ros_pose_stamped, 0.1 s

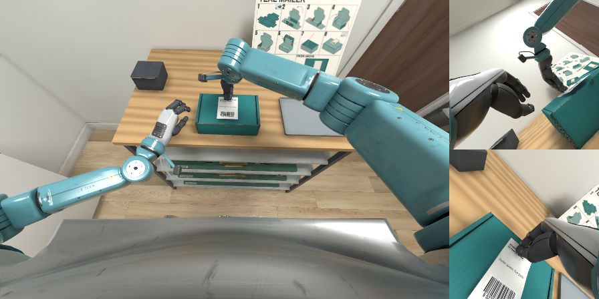R 595 -10 83, -10 1 -100, 100 -2 -10, 0, tips 12 45 123, 21 46 123, 3 48 123. L 477 128 122, 79 -33 -51, -48 19 -86, 16, tips 15 -31 125, 21 -62 125, 4 -62 125. Base. Head 0 62. Camera 130 0 526, 47 0 -88, 0 -100 0
right_pose: {position: {x: 0.5951, y: -0.0103, z: 0.0830}, orientation: {x: -0.715, y: -0.698, z: 0.030, w: 0.037}}
right_gripper: {position: 0.0000}
right_thumb: {thumb_x: 0.0117, thumb_y: 0.0449, thumb_z: 0.1227}
right_index: {index_x: 0.0207, index_y: 0.0461, index_z: 0.1235}
right_middle: {middle_x: 0.0026, middle_y: 0.0482, middle_z: 0.1233}
left_pose: {position: {x: 0.4771, y: 0.1275, z: 0.1220}, orientation: {x: -0.485, y: 0.723, z: -0.410, w: 0.274}}
left_gripper: {position: 0.0159}
left_thumb: {thumb_x: 0.0148, thumb_y: -0.0311, thumb_z: 0.1246}
left_index: {index_x: 0.0211, index_y: -0.0621, index_z: 0.1253}
left_middle: {middle_x: 0.0043, middle_y: -0.0620, middle_z: 0.1254}
base: {forward: 0.0000, left: 0.0000, turn_left: 0.000}
head: {pan: -0.001, tilt: 1.082}

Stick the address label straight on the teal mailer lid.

right_pose: {position: {x: 0.5950, y: -0.0137, z: 0.0727}, orientation: {x: -0.716, y: -0.696, z: 0.035, w: 0.036}}
right_thumb: {thumb_x: 0.0191, thumb_y: 0.0718, thumb_z: 0.1089}
right_index: {index_x: 0.0190, index_y: 0.0301, index_z: 0.1147}
right_middle: {middle_x: 0.0045, middle_y: 0.0409, middle_z: 0.1193}
left_pose: {position: {x: 0.4785, y: 0.1280, z: 0.1208}, orientation: {x: -0.485, y: 0.723, z: -0.409, w: 0.274}}
left_gripper: {position: 0.0165}
left_thumb: {thumb_x: 0.0147, thumb_y: -0.0312, thumb_z: 0.1246}
left_index: {index_x: 0.0211, index_y: -0.0626, index_z: 0.1253}
left_middle: {middle_x: 0.0043, middle_y: -0.0629, middle_z: 0.1253}
base: {forward: 0.0001, left: 0.0002, turn_left: 0.000}
